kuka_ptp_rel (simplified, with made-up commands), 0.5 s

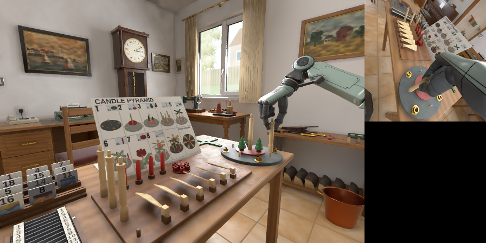R joints -4 -8 127 34 -100 -54, 399 146 146, 0 0 -100, 35 94 0, 2, tips 19 41 148, 21 70 150, 8 54 76, -14 51 68. Torso joints 696. Camera -105 724 273, 92 -35 -16, -35 -94 -1

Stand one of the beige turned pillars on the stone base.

PTP_REL {A1 0.09, A2 -0.61, A3 -1.69, A4 -0.04, A5 1.84, A6 -1.31}
GRIP(0.0)
